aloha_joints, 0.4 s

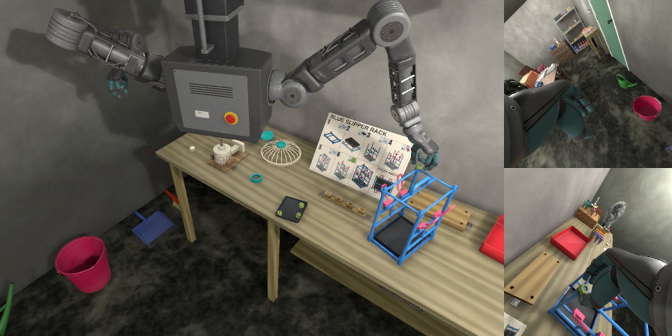R joints -2 137 -69 118 71 -36 140, 130 -719 298, -1 0 -100, -43 -90 1, 29, tips 15 24 125, 23 68 125, 6 69 125, -10 40 66. L joints 43 144 -54 140 108 -101 166, 113 522 453, -1 1 -100, 95 -30 -1, 26, tips 15 -26 124, 24 -68 126, 6 -67 125, -10 -40 66. Torso joints 515. Base. Camera -968 -420 1078, 74 25 -63, 29 -96 -3
[0.744, 2.519, -0.943, 2.448, 1.881, -1.761, 2.894, 0.28, 0.015, -0.026, 0.124, 0.024, -0.068, 0.126, 0.006, -0.067, 0.125, -0.010, -0.040, 0.066, -0.036, 2.388, -1.208, 2.062, 1.239, -0.632, 2.443, 0.30, 0.015, 0.024, 0.125, 0.023, 0.068, 0.125, 0.006, 0.069, 0.125, -0.010, 0.040, 0.066, 0.515, 0.000, 0.000, 0.000]

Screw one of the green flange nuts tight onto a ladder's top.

[0.745, 2.521, -0.942, 2.448, 1.882, -1.762, 2.892, 0.28, 0.015, -0.025, 0.124, 0.024, -0.068, 0.126, 0.006, -0.068, 0.125, -0.010, -0.041, 0.065, 0.368, 2.410, -1.560, 2.094, 0.351, -0.304, 2.309, 0.30, 0.015, 0.024, 0.125, 0.023, 0.068, 0.125, 0.006, 0.069, 0.125, -0.010, 0.040, 0.066, 0.515, 0.000, 0.000, 0.000]
